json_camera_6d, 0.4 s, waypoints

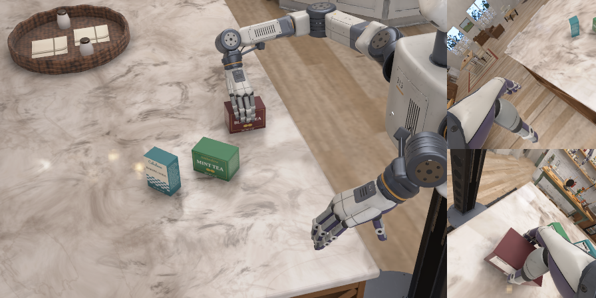R 69 -126 1901, 4 78 62, 31 58 -75, 82, tips 15 0 126, 21 97 126, 4 98 126, -12 99 122, -28 99 105. L 234 159 1098, 4 78 63, 100 0 -7, 96, tips 15 12 123, 21 -106 124, 4 -106 125, -13 -107 122, -28 -104 102. Camera 2072, -4 -78 -63
{"right": {"position": [0.069, -0.126, 1.901], "rotation": [0.949, -0.228, 0.220, 0.314, 0.583, -0.749], "gripper": 0.082, "thumb": [0.015, 0.000, 0.126], "index": [0.021, 0.097, 0.126], "middle": [0.004, 0.098, 0.126], "ring": [-0.012, 0.099, 0.122], "little": [-0.028, 0.099, 0.105]}, "left": {"position": [0.234, 0.159, 1.098], "rotation": [0.057, -0.627, 0.777, 0.997, 0.003, -0.071], "gripper": 0.096, "thumb": [0.015, 0.012, 0.123], "index": [0.021, -0.106, 0.124], "middle": [0.004, -0.106, 0.125], "ring": [-0.013, -0.107, 0.122], "little": [-0.028, -0.104, 0.102]}}

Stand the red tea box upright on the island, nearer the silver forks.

{"right": {"position": [0.069, -0.126, 1.901], "rotation": [0.949, -0.227, 0.220, 0.313, 0.584, -0.748], "gripper": 0.091, "thumb": [0.015, -0.008, 0.123], "index": [0.021, 0.099, 0.125], "middle": [0.004, 0.099, 0.126], "ring": [-0.013, 0.098, 0.122], "little": [-0.028, 0.099, 0.105]}, "left": {"position": [0.233, 0.159, 1.098], "rotation": [0.057, -0.627, 0.777, 0.997, 0.003, -0.071], "gripper": 0.096, "thumb": [0.015, 0.012, 0.123], "index": [0.021, -0.106, 0.124], "middle": [0.004, -0.106, 0.125], "ring": [-0.013, -0.107, 0.122], "little": [-0.028, -0.104, 0.102]}}
